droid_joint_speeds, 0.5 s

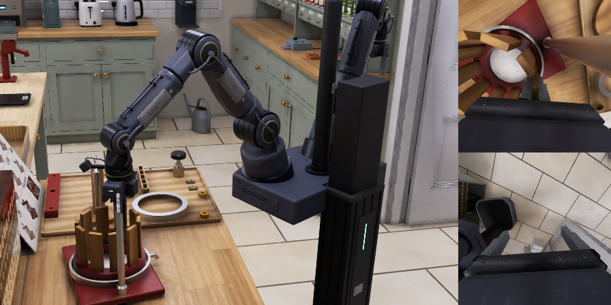R joints 51 -5 -13 90 -10 76 -63, 182 -566 1166, 0 0 -100, 0 -100 0, 110. L joints 88 21 1 87 -2 51 -51, 83 670 977, 0 0 -100, 56 -83 -1, 9. Torso joints 590. Base. Camera -1118 1427 1704, 68 -64 -36, -68 -73 3

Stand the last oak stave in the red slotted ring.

[0.00, 0.00, 0.00, 0.00, 0.00, 0.00, 0.00, 0.00, 0.01, 0.01, 0.00, 0.01, 0.01, -0.03, -0.01, 0.78, 0.000, 0.000, 0.000, 0.000]
